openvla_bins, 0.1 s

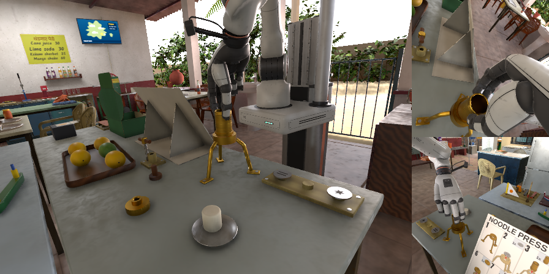R 48 -77 621, 9 95 30, -20 -27 94, 42, tips 21 34 177, 34 96 178, 9 97 178, -14 58 91, -30 56 82. Base. Camera 1115, -9 -95 -30

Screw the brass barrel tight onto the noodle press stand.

128 128 128 130 141 133 48 128 130 127 128 126 127 128 127 127 128 128 126 128 129 127 128 128 128
